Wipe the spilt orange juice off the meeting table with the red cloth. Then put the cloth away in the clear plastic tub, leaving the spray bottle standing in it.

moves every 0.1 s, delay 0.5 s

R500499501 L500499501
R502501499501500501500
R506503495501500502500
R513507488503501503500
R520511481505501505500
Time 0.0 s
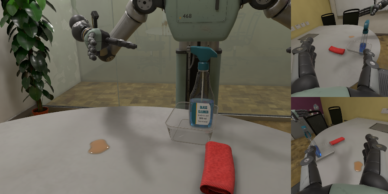C520 R474530450562517423422498437126t500425645i523574647m500574647r477574647e447551569 L614528418405515473477524594126t500576645i523426647m500426647r477426647e689538510

R527515474506501507500
R532518470507501509500
R535520469508502509500
R536520468508502509500
R536520469507502509500
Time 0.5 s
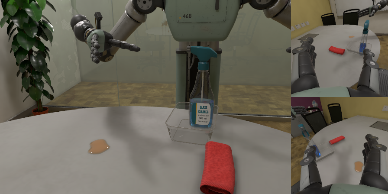C520 R478532446560523424422497438126t500425645i523574647m500574647r477574647e446551567 L614528418405515473477524594126t500576645i523426647m500426647r477426647e689538510

R536521469506502508500e508505445
R536521469506501507500e518510444
R536521470506501507500
R537522470506502508500
R537522470506502508500
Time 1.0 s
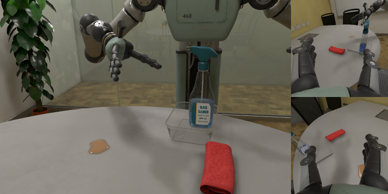C520 R495543428554542427421494439126t500425645i523574647m500574647r477574647e437548546 L614528418405515474477524594126t500576645i523426647m500426647r477426647e689538510

R537523470505501507500
R536523471504501506500
R535524471504501505500
R535524471504501505500
R533524473503501505500
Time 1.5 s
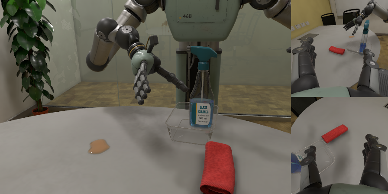C520 R514556411545557431421490440126t500425645i523574647m500574647r477574647e446552517 L614528418405515473477524594126t500576645i523426647m500426647r477426647e689538510

R528521477503501505500
R520516483502501503500
R513509489
R506505495500501501500
R502501499
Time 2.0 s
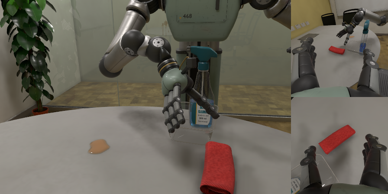C520 R535571392537568437421487440126t500425645i523574647m500574647r477574647e467553493 L614529418405515474477524595126t500576645i523426647m500426647r477426647e689538510

hold
hold
hold
hold
R499498502
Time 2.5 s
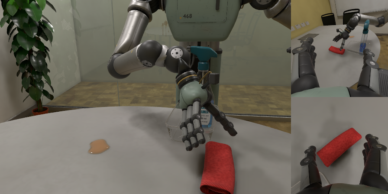C520 R542576386533571438421485440126t500425645i523574647m500574647r477574647e473553488 L614528418405515474477524595126t500576645i523426647m500426647r477426647e689538510

hold
hold
hold
R499501500t500504500i500496500m500496500r500496500
R499503500t500505500i500495500m500495500r500495500
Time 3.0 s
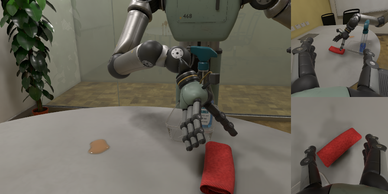C520 R542576386533571438421485441126t500425645i523574647m500574647r477574647e473553488 L614529418405515474477524595126t500576645i523426647m500426647r477426647e689538510

R500508499
R501512498t500503500i500496500m500496500r500496500
R502515497t500503500i500496500m500496500r500496500
R502517497t500503500i500496500m500496500r500496500
R502518496t500503500i500496500m500496500r500496500
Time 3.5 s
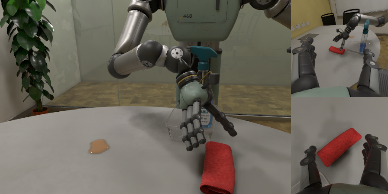C520 R542577386533571438421485441126t500427645i523571647m500571647r477571647e473553488 L614528418405515474477524595126t500576645i523426647m500426647r477426647e689538510

R502518497t500503500i500496500m500496500r500496500
R501516497t500503500i500496500m500496500r500496500
R501514498t500503499i500496499m500496499r500496499e500499499
R501509499t500503499i500496499m500496499r500496499
R500505499t500504500i500496500m500496500r500496500
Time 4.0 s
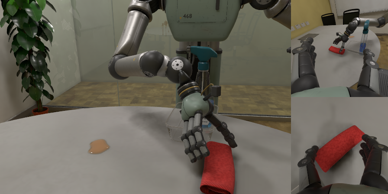C520 R543585384533571438421485440114t500432645i523564647m500564647r477564647e474554490 L614528418405515474477524595126t500576645i523426647m500426647r477426647e689538510

Rt500504500i500495500m500495500r500495500
Rt500505500i500494500m500494500r500494500
Rt500505500i500495500m500495500r500495500
Rt500505500i500495500m500495500r500495500
Rt500505500i500495500m500494500r500495500
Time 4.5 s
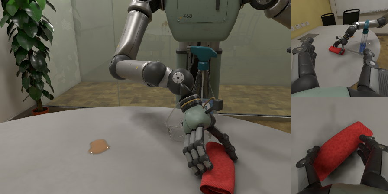C520 R544592382534571438421485440103t500436645i523558646m500558646r477558646e474554490 L614528418405515474477524595126t500576645i523426647m500426647r477426647e689538510

R499500501t500505500i500495500r500495500
Rt500505500i500495500m500495500r500495500
Rt500506500i500495500m500495500r500495500
Rt500506500i500495500m500495500r500495500
Rt500506500i500495500m500495500r500495500
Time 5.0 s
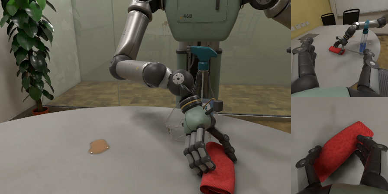C520 R544592382534571438421485440089t500442645i523549646m500550646r477550646e474555490 L614529418405515474477524595126t500576645i523426647m500426647r477426647e689538510

Rt500506500i500495500m500495500r500495500
Rt500506500i500495500m500495500r500495500
Rt500505500i500495500m500495500r500495500
Rt500505500i500495500m500495500r500495500
Rt500505500i500495500m500495500r500495500
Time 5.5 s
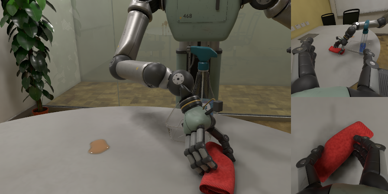C520 R544593382534571438421485441078t500448645i523543646m500544646r477544646e474555490 L614528418405515474477524595126t500576645i523426647m500426647r477426647e689538510

Rt500505500i500495500m500495500r500495500
Rt500505500i500495500m500495500r500495500
Rt500505500i500495500m500495500r500495500
Rt500505500i500495500m500495500r500495500
Rt500505500i500495500m500495500r500495500
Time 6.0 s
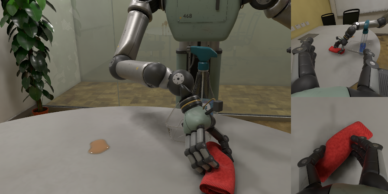C520 R544592382533571438421485441066t500455645i523536646m500538646r477540646e474555490 L614528418405515474477524595126t500576645i523426647m500426647r477426647e689538510

Rt500505500i500495500m500495500r500495500
R500500501t500505500i500495500m500495500r500495500
Rt500505500i500495500m500495500r500495500
Rt500505500i500495500m500495500r500495500
R500500501t500505500i500495500m500495500r500495500
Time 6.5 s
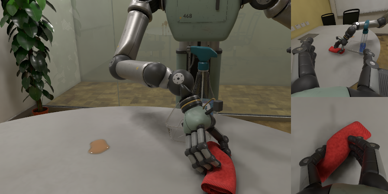C520 R544592382533571438421485441054t500461645i523529647m500533647r477537647e474554490 L614528418405515474477524595126t500576645i523426647m500426647r477426647e689538510

Rt500505500i500495500m500495500r500495500
Rt500505500i500495500m500494500r500495500
Rt500505500i500495500m500494500r500495500
Rt500505500i500495500m500494500r500495500
R500500501t500505500i500495500m500494499r500494499
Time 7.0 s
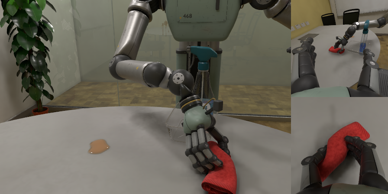C520 R544592382533571438421484441041t500467645i523521646m500526647r477535647e474554490 L614528418405515474477524595126t500576645i523426647m500426647r477426647e689538510

Rt500505500i500495500m500493499
Rt500505500i500495500m500493499r500494500
R500500502t500505500i500495500
Rt500505500i500495500m500494500r500495500
R500500501t500505500i500495500m500494500r500494500
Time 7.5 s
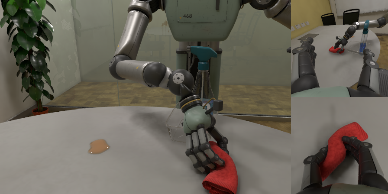C520 R543592382533571438421484441030t500473645i523514647m500521647r477533647e474554490 L614528418405515474477524595126t500576645i523426647m500426647r477426647e689538510

Rt500506500i500495500m500493499
R500498501t500506500i500494500m500491499r500494500
R500495501t500507499i500494499r500494499
R500487501t500502499m500496498r500494499
R499478501r500494500
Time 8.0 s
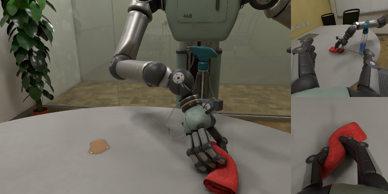C520 R544592382533571438421485441021t500477645i523507647m500516648r477529647e474554490 L614528418405515474477524595126t500576645i523426647m500426647r477426647e689538510

R496473503500499499500i500498500
R491471506r500495500
R481474511499498499500r500495500e486495501
R471479517499497499500r500495500
R463484522499496499500r500495500
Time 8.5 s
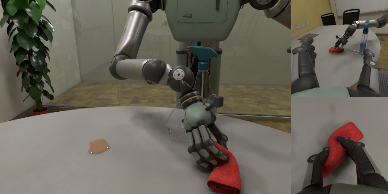C520 R544587382533571438421485441017t500479646i523501647m500514648r477520646e475554489 L614528418405515474477524595126t500576645i523426647m500426647r477426647e689538510

R459487525499495499500r500494500
R456490526499495499500r500494500
R456492526499495499500m500498499r500494499
R455493526499495499500r500494499
R455494526500494499500r500494499
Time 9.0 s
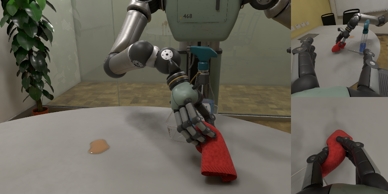C520 R534576388537569438423485438017t500479646i523500647m500514647r477514647e469553491 L614529418405515474477524595126t500576645i523426647m500426647r477426647e689538510

R455495526500494499500r500495500
R454497526500494499500r500495500
R455499526500494500500t500503499r500499499e470483531
R455500526500494500500t500514495i500494497m500492497r500494497e473482530
R455502525501495500500t500525489i500489494m500487495r500489494
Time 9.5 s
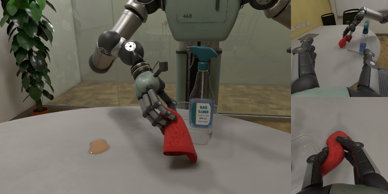C520 R509571404544568441429485431018t500478646i523500647m500514647r477506647e448550508 L614528418405515474477524595126t500576645i523426647m500426647r477426647e689538510

R455504525501495501500t500531484i500485492m500483493r500485492
R456506524501494501500t500528485
R456508524501494502500i500493496
R458509523501494502500e481472520
R464509520502495502500e482471516
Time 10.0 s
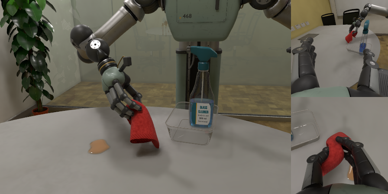C520 R487570417549567445436485424015t500481645i523498646m500513647r477504646e436543523 L614528418405515474477524595126t500576645i523426647m500426647r477426647e689538510

R471507516502496502500
R481505511501497501500
R490503507
hold
hold
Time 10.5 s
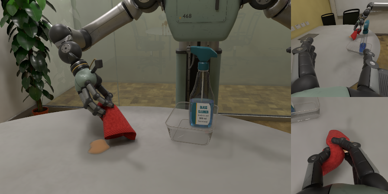C520 R464575430553570452445485418012t500483644i523489642m500513647r477503645e426532537 L614528418405515474477524595126t500576645i523426647m500426647r477426647e689538510

hold
hold
hold
R501500501
hold
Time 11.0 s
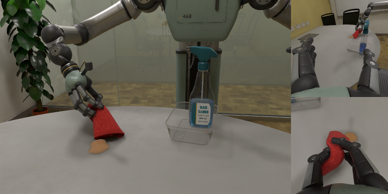C520 R457577434553571454448485416012t500483644i523489641m500513647r477502645e422526541 L614528418405515474477524594126t500576645i523426647m500426647r477426647e689538510

R501499501
hold
hold
hold
hold
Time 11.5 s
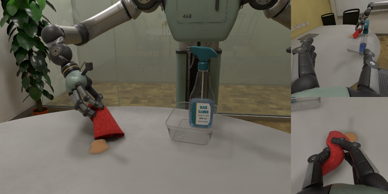C520 R458577434553571454448485416012t500483644i523489641m500513647r477502645e422526541 L614528418405515474477524595126t500576645i523426647m500426647r477426647e689538510

hold
hold
hold
hold
hold
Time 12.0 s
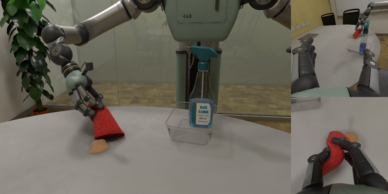C520 R458577434553571454448485416012t500483644i523489641m500513647r477502645e423526541 L614528418405515474477524595126t500576645i523426647m500426647r477426647e689538510

R498505501
R496512500
R493521497
R489526494
R485525490501500501500
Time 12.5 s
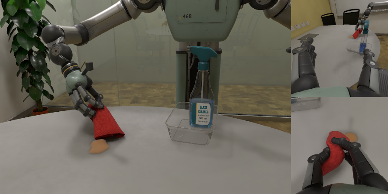C520 R458577434553571454448485416012t500483644i523489641m500513647r477502645e423526541 L614528418405515474477524595126t500576645i523426647m500426647r477426647e689538510

R482522484
R485513474
R491506465
R501502460
R511501458e514499456
